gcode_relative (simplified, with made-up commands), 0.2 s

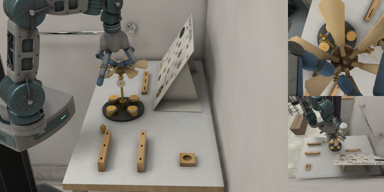R 317 268 195, -1 8 -100, 99 13 0, 13, tips 0 -16 126, 126 0 136, 0 16 126, -128 0 135. Base. Camera 1058 -693 803, -47 72 -52, 85 53 -3

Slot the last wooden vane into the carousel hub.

G91 G1 X0.1 Y0.1 Z18.2 A-2.8 B-0.2 C-0.2 S13.1
M100 (ring) 1.2 0.0 2.2
